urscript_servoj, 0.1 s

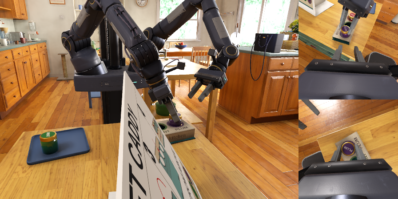R joints -31 70 -22 65 36 41 106, 608 94 867, 15 43 -89, 94 -33 0, 42. L joints 19 46 -5 89 49 53 52, 552 204 905, 26 -75 -61, -94 -33 1, 37. Torso joints 537. Camera 1178 -190 1131, -90 30 -32, 32 95 1
servoj([-0.5328, 1.2259, -0.3865, 1.1333, 0.6261, 0.7116, 1.8484]) # right
rq_move(158) # right
servoj([0.3270, 0.8037, -0.0804, 1.5483, 0.8498, 0.9225, 0.9005]) # left
rq_move(168) # left
set_torso([0.537])

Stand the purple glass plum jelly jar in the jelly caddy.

servoj([-0.5203, 1.2428, -0.3736, 1.1438, 0.6375, 0.6747, 1.8305]) # right
rq_move(125) # right
